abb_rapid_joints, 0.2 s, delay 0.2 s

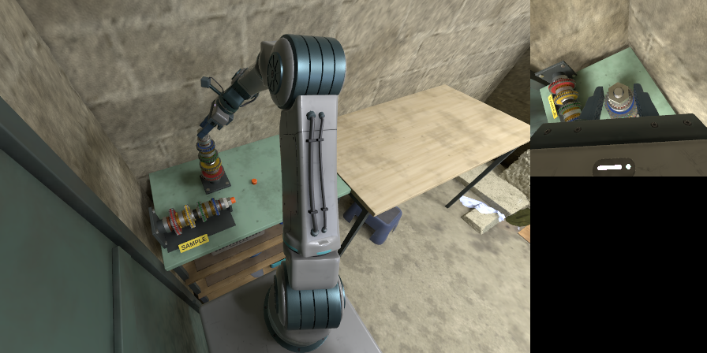R joints 22 31 17 94 45 54 77, 646 52 279, 27 66 -70, 92 -39 -1, 45. Torso joints 518. Camera -6 117 746, 60 -28 -75, -42 -91 0
MoveAbsJ [22.4,30.8,16.9,93.8,45.4,53.8,77.4], vmax, fine, tool0;
g_MoveTo 45.1;
Set_torso [517.7];

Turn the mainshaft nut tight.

MoveAbsJ [13.5,29.8,10.6,89.3,32.5,55.0,90.6], vmax, fine, tool0;
